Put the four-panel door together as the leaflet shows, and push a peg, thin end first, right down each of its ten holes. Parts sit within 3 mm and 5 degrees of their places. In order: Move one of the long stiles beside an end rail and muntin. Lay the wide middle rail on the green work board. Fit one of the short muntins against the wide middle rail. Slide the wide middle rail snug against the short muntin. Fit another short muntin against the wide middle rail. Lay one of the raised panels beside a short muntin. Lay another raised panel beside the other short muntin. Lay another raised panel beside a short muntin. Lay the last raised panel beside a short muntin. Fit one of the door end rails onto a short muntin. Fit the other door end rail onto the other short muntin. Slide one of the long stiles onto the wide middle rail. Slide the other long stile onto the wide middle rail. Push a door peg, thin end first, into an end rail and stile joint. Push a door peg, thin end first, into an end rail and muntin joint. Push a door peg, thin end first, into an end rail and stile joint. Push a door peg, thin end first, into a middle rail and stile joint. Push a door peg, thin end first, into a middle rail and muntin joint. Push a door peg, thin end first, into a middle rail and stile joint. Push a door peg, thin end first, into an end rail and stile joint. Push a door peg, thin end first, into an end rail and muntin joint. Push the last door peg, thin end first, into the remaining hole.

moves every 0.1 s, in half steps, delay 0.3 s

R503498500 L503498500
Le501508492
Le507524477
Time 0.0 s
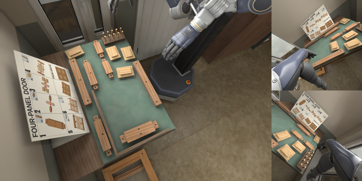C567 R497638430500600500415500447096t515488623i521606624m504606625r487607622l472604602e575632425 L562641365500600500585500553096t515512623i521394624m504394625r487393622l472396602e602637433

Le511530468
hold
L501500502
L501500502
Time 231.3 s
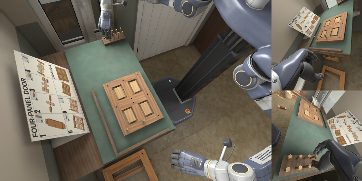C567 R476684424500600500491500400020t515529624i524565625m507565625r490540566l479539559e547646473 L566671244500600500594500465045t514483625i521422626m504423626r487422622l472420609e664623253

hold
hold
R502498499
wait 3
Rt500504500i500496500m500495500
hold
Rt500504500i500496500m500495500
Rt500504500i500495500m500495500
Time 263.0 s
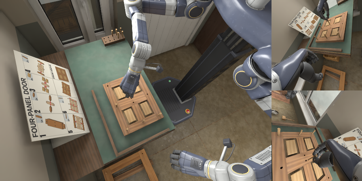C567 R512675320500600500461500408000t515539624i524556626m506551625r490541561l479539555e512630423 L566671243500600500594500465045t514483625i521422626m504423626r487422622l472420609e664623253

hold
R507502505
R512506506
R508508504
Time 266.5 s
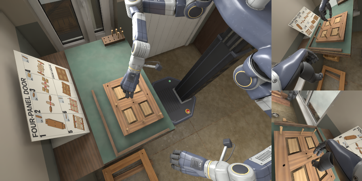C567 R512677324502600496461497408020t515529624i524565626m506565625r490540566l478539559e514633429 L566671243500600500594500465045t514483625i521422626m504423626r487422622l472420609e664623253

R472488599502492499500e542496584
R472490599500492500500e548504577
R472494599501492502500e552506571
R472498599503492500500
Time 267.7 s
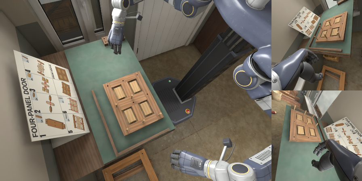C567 R493672389501600498479498402020t515529624i524565626m506565625r490540566l478539559e544636474 L566671244500600500594500465045t514483625i521422626m504423626r487422622l472420609e664623253

R472510599501492502500e515500509
R473510598501492502500e511496507
R474512592503494500500e502494503
R479518573503494500500e497498500
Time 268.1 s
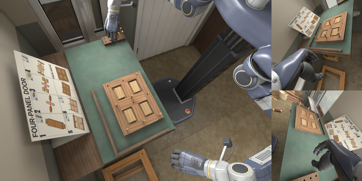C567 R487673411501600499485499401020t515529624i524565626m506565625r490540566l478539559e550637478 L566671244500600500594500465045t514483625i521422626m504423626r487422622l472420609e664623253

R487526548e499504498
R495528522
R499526506
R503524500
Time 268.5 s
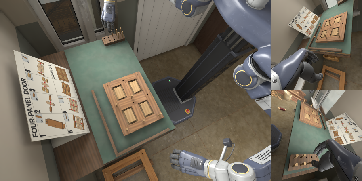C567 R481676431500600499490499401020t515529624i524565626m506565625r490540566l478539559e552636479 L566671244500600500594500465045t514483625i521422626m504423626r487422622l472420609e664623253

R503522500
hold
R500504500
hold
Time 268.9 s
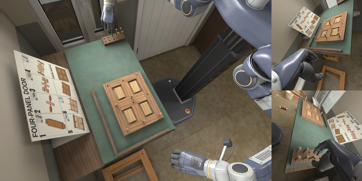C567 R480682434500600500490500400020t515529624i524565626m506565625r490540566l478539559e552639479 L566671244500600500594500465045t514483625i521422626m504423626r487422622l472420609e664623253

hold
hold
hold
hold
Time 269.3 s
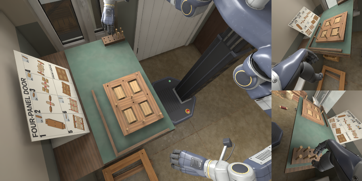C567 R480684433500600500490500400020t515529624i524565626m506565625r490540566l478539559e552640478 L566671244500600500594500465045t514483625i521422626m504423626r487422622l472420609e664623253

R503498500
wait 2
Rt500504500i500494499m500496500
hold
Rt500504500i500494500m500495500
Rt500504500i500496500m500495500
Rt499504500i500496500m500495500
Rt499504500i500495500m500495500
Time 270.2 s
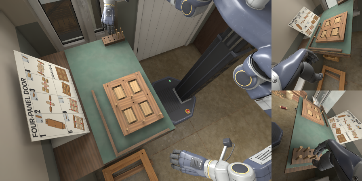C567 R480684433500600500490500400013t516533624i524560625m506561625r490540566l478539559e552640478 L566671244500600500594500465045t514483625i521422626m504423626r487422622l472420609e664623253

Rt500504500i500495500m500495500
Rt500504500i499495500m500495500
Rt500502499i499499499m500499499
Rt500504498i499499499r500501498l501501499
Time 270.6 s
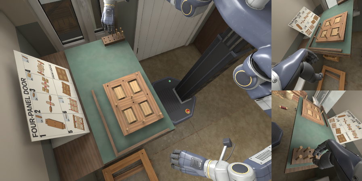C567 R480684433500600500490500400003t515537624i524555626m506555625r490540566l478539559e552640478 L566671244500600500594500465045t514483625i521422626m504423626r487422622l472420609e664623253

R502494499r500500497l501501498
R502474499t501506499i499496499m500497499r500500497l501500497
R502452496m500496499r500500497l500500498
R503446472500502500500e490472503
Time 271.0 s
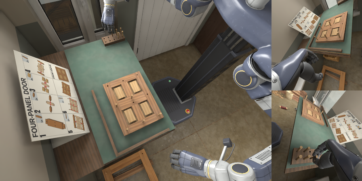C567 R480684433500600500490500400001t515538624i524554625m506555625r490540565l479539559e552640478 L566671244500600500594500465045t514483625i521422626m504423626r487422622l472420609e664623253

R504452443500506500500e483476498
R503464421500508500500r500501499l500501499e478486492
R501474405498510501500e470490485
R504486399500510500500e467492481
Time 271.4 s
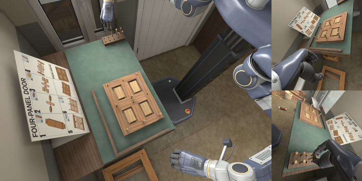C567 R480675429500600500489500401001t515538625i524553626m506554625r490540562l479540556e551636479 L566671244500600500594500465045t514483625i521422626m504423626r487422622l472420609e664623253

R507492400500510500500e468496479
R510496400498510501500e464496475
R511498399498510501500e462496471
R514498399498512501500e459492468
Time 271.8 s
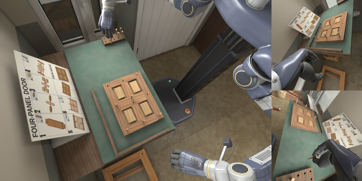C567 R480670408500600501482501402001t515538625i524553626m506554625r490541561l478541555e545633476 L566671244500600500594500465045t514483625i521422626m504423626r487422622l472420609e664623253

R521498401498512501500e460490466
R527500402500512500500e459490461
R530500402500512500500e458486460
R531498404498512501500e456484451
